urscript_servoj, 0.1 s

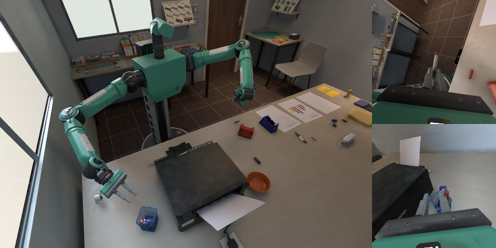R joints 55 78 -61 82 -50 29 132, 698 -564 206, 82 38 -43, 40 -92 -6, 25. L joints 116 40 -133 96 -63 112 -56, 482 366 213, -64 42 -65, 71 0 -70, 8. Torso joints 579. Base. Camera 1121 -571 927, -60 44 -67, 61 79 -2
servoj([0.9557, 1.3648, -1.0561, 1.4343, -0.8788, 0.5058, 2.2972]) # right
rq_move(197) # right
servoj([2.0167, 0.7063, -2.3300, 1.6824, -1.0966, 1.9508, -0.9828]) # left
rq_move(236) # left
set_torso([0.579])
set_base([0.000, 0.000, 0.0000])

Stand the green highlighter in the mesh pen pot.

servoj([1.1126, 1.4095, -1.1412, 1.5983, -1.2336, 0.6012, 2.5979]) # right
servoj([2.0164, 0.7058, -2.3299, 1.6815, -1.0969, 1.9510, -0.9833]) # left
set_base([0.000, 0.000, 0.0001])
